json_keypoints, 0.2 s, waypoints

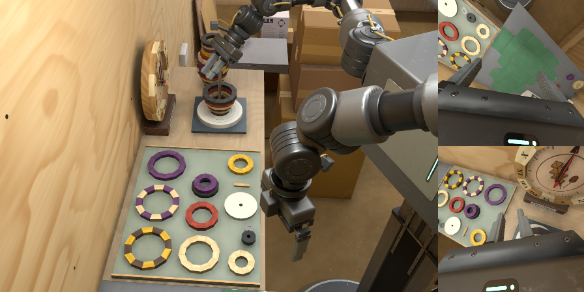R 337 -645 260, 70 9 -71, 13 -99 0, 25. L 453 60 396, 0 0 -100, 0 100 0, 110. Base. Camera 741 461 1091, -26 -66 -70, -93 37 0
{"right": {"points": [253.8, -656.6, 345.0, 334.5, -623.0, 259.8, 340.4, -667.7, 259.6]}, "left": {"points": [453.0, 59.6, 515.7, 452.9, 124.7, 395.8, 453.0, -5.3, 395.7]}, "base": [0.0, 0.0, 0.000]}

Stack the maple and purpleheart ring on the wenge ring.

{"right": {"points": [295.0, -623.0, 324.1, 375.6, -588.9, 238.9, 381.8, -633.5, 238.8]}, "left": {"points": [453.7, 59.4, 515.5, 453.7, 124.5, 395.5, 453.8, -5.5, 395.5]}, "base": [-0.1, 0.0, 0.000]}
